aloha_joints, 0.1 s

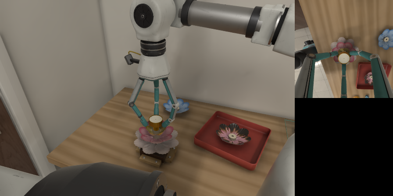R joints 106 29 -87 103 -81 95 -56, 472 -13 124, 0 0 -100, 64 -77 0, 46, tips 0 -30 199, 25 15 199, -25 15 199. Torso joints 257. Camera 20 -143 487, 81 27 -52, 29 -96 -4
[1.844, 0.505, -1.518, 1.790, -1.419, 1.665, -0.971, 0.26, 0.000, -0.030, 0.199, 0.025, 0.015, 0.199, -0.025, 0.015, 0.199, 0.257]

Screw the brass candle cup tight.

[1.817, 0.505, -1.486, 1.790, -1.435, 1.687, -1.607, 0.27, 0.000, -0.030, 0.199, 0.025, 0.014, 0.199, -0.025, 0.015, 0.199, 0.257]
